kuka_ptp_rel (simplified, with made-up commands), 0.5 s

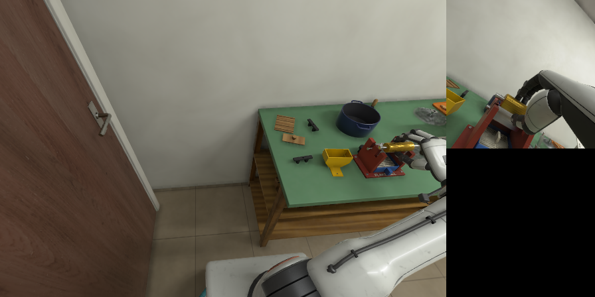R joints 74 56 78 75 94 -164, 517 -602 151, 81 -2 -59, 59 -2 81, 33, tips 21 38 176, 34 92 178, 9 93 177, -15 61 80, -31 59 72. Torso joints 502. Base. Head -5 48. Camera 19 146 767, 67 -6 -74, -9 -100 0

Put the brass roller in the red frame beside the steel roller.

PTP_REL {A1 -0.06, A2 1.32, A3 -0.55, A4 0.12, A5 0.17, A6 -0.85}
GRIP(18.2)
SET_thumb({thumb_x -1.1, thumb_y 0.5, thumb_z 0.2})
SET_middle({middle_x -0.2, middle_y 1.3, middle_z 0.3})
